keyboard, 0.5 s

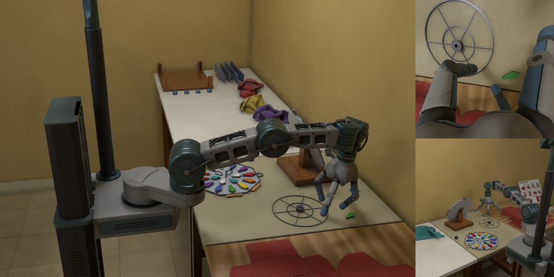R 416 818 1279, -14 99 -1, 86 12 -49, 49, tips 0 -34 157, 124 0 138, 0 34 157, -123 0 138. Base. Camera 884, 0 42 91, 100 0 0

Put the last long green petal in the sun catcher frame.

> d44 f1 w3 i4 q46 l4
